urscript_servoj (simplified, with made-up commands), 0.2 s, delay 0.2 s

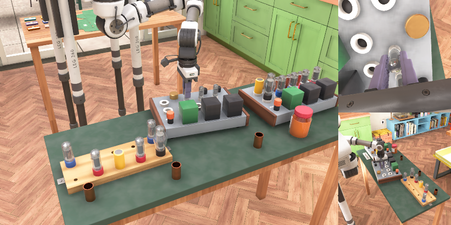R joints -89 102 94 130 83 80 66, 574 152 97, 0 0 -100, -96 27 0, 19. Torso joints 630. Base. Camera 1504 -473 729, -73 42 -54, 51 86 -1
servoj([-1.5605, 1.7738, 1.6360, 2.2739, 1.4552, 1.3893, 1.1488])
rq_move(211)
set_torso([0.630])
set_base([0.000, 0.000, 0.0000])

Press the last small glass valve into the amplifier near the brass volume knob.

servoj([-1.5596, 1.7754, 1.6330, 2.2743, 1.4517, 1.3903, 1.1475])
rq_move(185)
